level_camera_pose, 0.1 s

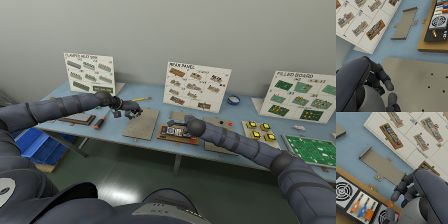R 102 557 356, -4 100 5, 14 -5 99, 6, tips 18 32 107, 18 60 108, 7 44 65, -10 42 57, -22 41 52. L -194 531 419, 0 100 0, -81 0 -59, 0, tips 18 -37 106, 18 -57 108, 7 -43 74, -10 -40 66, -21 -39 59. Base. Camera 1426, 0 76 66, 100 0 0
R525639339496600505514495599006t500500500i500500500m500500500r500500500l500500500 L451633355500600500419500441000t500500500i500500500m500500500r500500500l500500500 B500500500

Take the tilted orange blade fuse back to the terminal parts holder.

R516640341495600506514495599000t500503498i501496498r500499500 L450633355500600500418500443000
